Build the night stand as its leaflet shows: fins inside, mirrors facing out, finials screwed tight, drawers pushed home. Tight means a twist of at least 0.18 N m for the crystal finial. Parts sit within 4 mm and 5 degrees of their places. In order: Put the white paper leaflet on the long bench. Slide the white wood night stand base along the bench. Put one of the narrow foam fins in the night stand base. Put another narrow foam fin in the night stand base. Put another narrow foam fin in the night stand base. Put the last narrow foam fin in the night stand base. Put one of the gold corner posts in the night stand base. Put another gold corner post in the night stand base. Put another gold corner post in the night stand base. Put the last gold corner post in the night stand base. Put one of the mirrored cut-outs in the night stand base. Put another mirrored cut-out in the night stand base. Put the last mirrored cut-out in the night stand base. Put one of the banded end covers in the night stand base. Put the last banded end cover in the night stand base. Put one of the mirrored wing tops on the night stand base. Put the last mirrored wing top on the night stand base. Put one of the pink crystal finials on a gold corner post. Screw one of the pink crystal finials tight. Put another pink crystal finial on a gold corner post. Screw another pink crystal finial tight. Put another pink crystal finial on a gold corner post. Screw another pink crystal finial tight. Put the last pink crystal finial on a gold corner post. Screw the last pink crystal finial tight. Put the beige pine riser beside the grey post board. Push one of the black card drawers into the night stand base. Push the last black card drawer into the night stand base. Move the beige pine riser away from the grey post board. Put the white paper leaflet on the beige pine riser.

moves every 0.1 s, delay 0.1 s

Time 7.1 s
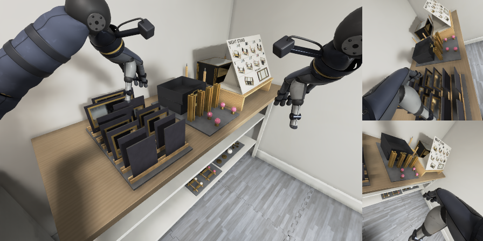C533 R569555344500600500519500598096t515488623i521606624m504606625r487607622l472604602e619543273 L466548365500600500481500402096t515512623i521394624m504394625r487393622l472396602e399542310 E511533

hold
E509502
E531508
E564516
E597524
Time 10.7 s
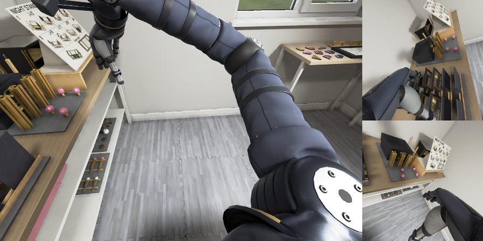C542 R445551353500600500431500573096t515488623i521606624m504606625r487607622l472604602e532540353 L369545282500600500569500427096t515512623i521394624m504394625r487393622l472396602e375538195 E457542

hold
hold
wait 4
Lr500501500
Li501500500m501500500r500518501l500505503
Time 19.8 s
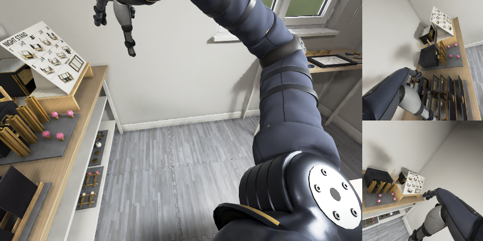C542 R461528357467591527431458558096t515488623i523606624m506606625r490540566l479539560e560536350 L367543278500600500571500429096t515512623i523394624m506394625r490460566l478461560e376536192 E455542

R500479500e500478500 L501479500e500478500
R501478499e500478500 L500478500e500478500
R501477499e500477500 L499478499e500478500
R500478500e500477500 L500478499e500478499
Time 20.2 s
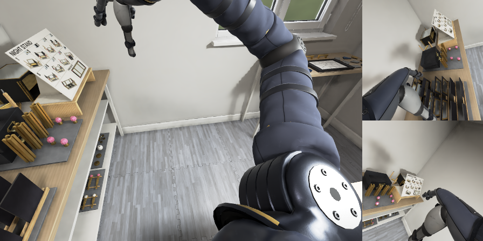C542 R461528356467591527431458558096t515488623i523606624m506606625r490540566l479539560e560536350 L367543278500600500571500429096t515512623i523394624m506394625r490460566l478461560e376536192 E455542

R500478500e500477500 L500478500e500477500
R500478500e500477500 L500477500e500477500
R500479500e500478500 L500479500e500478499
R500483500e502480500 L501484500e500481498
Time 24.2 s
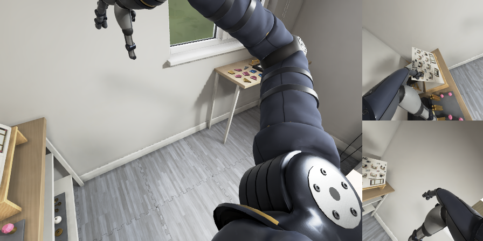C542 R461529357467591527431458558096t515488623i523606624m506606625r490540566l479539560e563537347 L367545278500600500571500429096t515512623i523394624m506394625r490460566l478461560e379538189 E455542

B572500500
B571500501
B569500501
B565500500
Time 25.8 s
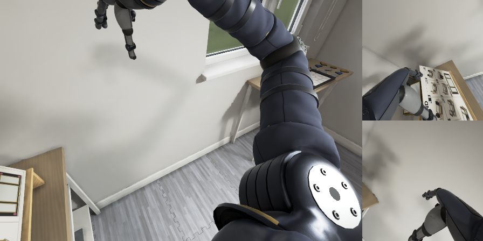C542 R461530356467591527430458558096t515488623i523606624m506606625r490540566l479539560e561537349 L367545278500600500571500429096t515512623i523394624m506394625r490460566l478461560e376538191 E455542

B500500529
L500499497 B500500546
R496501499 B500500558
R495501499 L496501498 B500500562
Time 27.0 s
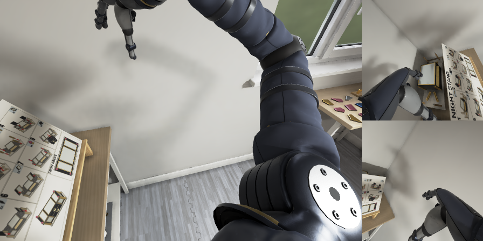C542 R461529356467591527430458558096t515488623i523606624m506606625r490540566l479539560e560537349 L367545278500600500571500429096t515512623i523394624m506394625r490460566l478461560e376538191 E455542

hold
hold
hold
hold
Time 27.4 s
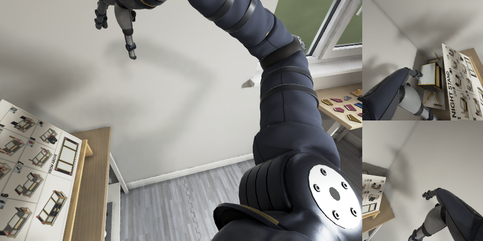C542 R461529356468591527430458558096t515488623i523606624m506606625r490540566l479539560e561537350 L367545278500600500571500429096t515512623i523394624m506394625r490460566l478461560e376538192 E455542

E508499
E531496
E564491
E598486
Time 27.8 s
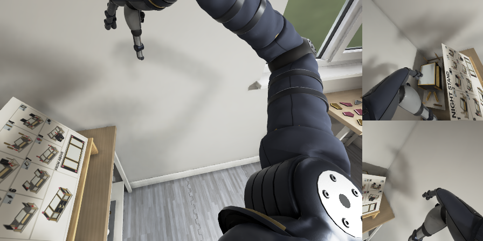C541 R475530360471591530437458565096t515488623i523606624m506606625r490540566l479539560e573538343 L373545292500600500563500422096t515512623i523394624m506394625r490460566l478461560e372539205 E461541

E621483
E629481
E621482
E597486
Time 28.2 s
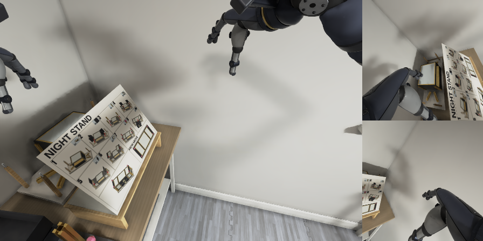C537 R535531357487591540472458586096t515488623i523606624m506606625r490540566l479539560e615539298 L414547341500600500522500402096t515512623i523394624m506394625r490460566l478461560e375540263 E487537

E562491
hold
hold
hold
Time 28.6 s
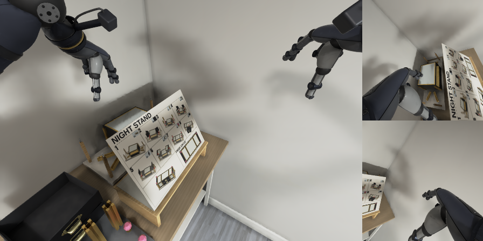C535 R569532342498591542497458591096t515488623i523606624m506606625r490540566l479539560e630540263 L448548360500600500494500400096t515512623i523394624m506394625r490460566l478461560e389541296 E503535

hold
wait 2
L500491501500499500500t500497501i500506501m500503500
L500481503499498500500t500489501i500515501m500512500
L499468506497495500500t500488501i501514501m500512500
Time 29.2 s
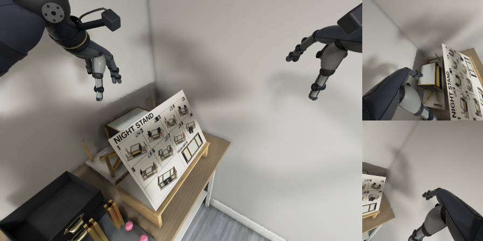C535 R569532342499591542497458591096t515488623i523606624m506606625r490540566l479539560e630540263 L448546360500600500495500400096t515512623i523396625m506395625r490460566l478461560e390540297 E503535

L498458510495491500500t500488500i501511500m500512500
L498455516493485500500t500489500i500511500m500512500e533458507
L498458520491480500500t500487500i500511500m500512500e541449503
L500467520490477498500t500487500i500511500m500512500e546453501
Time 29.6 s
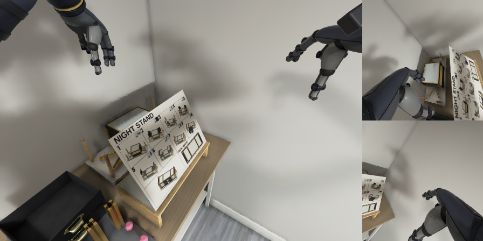C535 R569532342499591542497458591096t515488623i523606624m506606625r490540566l479539560e630540263 L447528365501600491512491401064t515494624i524416626m506413625r490460566l478461560e405522300 E503535

L504482519489475497500t500489500i500512500m500512500e550466504
L507494519489474496500t500490500i500511500m500512500e554479509
L514512512489472494500t500491500i500506500m500507500e542495512
L521530503488470493500t500496500i500503500m500505500e524506511
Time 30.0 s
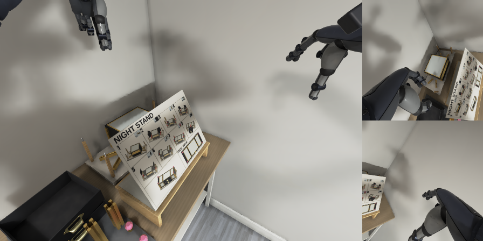C535 R569532342499591542497458591096t515488623i523606624m506606625r490540566l479539560e630540263 L450521373513596476545473415035t515480625i524431626m506428625r490460566l478461560e426513304 E503535

L522544505490473493500t500497500m500503500e511515513
L521550512492478493500t500499500i500502500m500501500e508522515
L519554519494483494500t500493499i499504499m500503499r500500498l501500499e511528517
L518555523496487495500t500498500i500501500m500501500r500500499l501500500e512528516
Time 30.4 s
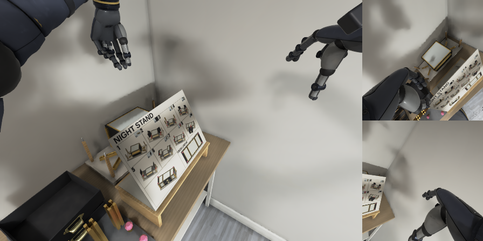C535 R569532342499591542497458591096t515488623i523606624m506606625r490540566l479539560e630540263 L460540376533590472569456442028t515476625i524433626m506432625r490460566l478461560e431522310 E503535

L515555526498491496500t500499500i500499500e515528514
L513553525499493497500r500500501e518527513
L511550519499495498500e513526510
L510546511500497499500e502524509
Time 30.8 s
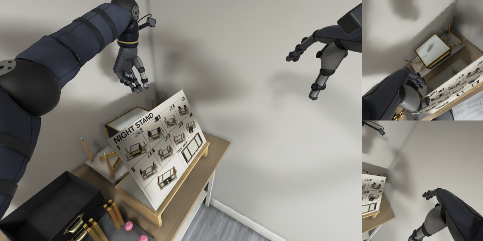C535 R569532342499591542497458591096t515488623i523606624m506606625r490540566l479539560e630540263 L466561385541587473573451452025t515473624i524433626m506433625r490460566l479461559e436530314 E503535

L509536503500498499500e493518504
L508524497
L505511496
hold
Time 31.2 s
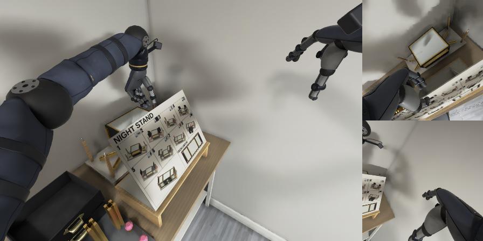C535 R569532342499591542497458591096t515488623i523606624m506606625r490540566l479539560e630540263 L471577387543586474574449455026t515473624i524433626m506433625r490460566l479461560e435539316 E503535

hold
hold
L503506499
L507513497
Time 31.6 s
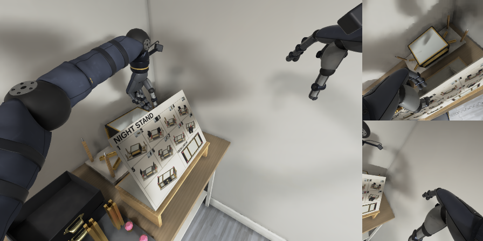C535 R569532342499591542497458591096t515488623i523606624m506606625r490540566l479539560e630540263 L471578387543586474574449455026t515473624i524433626m506433625r490460566l479461560e434539317 E503535

L510518495500500501500
L510519494
L510518494
L508515495
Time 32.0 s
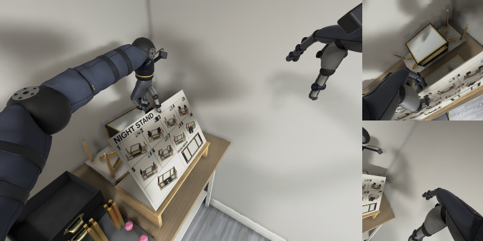C535 R569532342499591542497458591096t515488623i523606624m506606625r490540566l479539560e630540263 L475585385542587474574450455026t515473624i524433626m506433625r490460566l479461560e432543317 E503535

L504508497
hold
hold
Lt500496500i500505500m500504500
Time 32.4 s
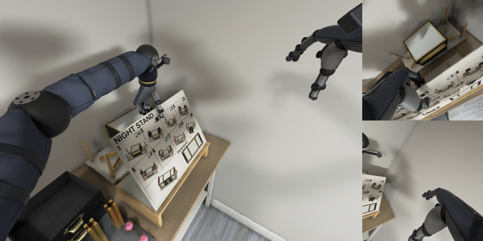C535 R569532342499591542497458591096t515488623i523606624m506606625r490540566l479539560e630540263 L477588384542587474574450455026t515474624i524433626m506433625r490460565l479461560e432544317 E503535

Lt500495500m500505500
Lt500495500i500506500m500505500
Lt500496500i500506500m500505500
Lt500496500i500506500m500505500
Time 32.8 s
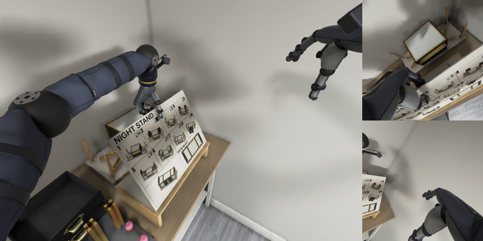C535 R569532342499591542497458591096t515488623i523606624m506606625r490540566l479539560e630540263 L477588384542587474574450455015t515469624i524439626m506438625r490460565l479461560e432544317 E503535

Lt500496500i500506500m500505500
Lt500496500i500506500m500505500
Lt500496500i500506500m500505500
Lt500495500m500506500
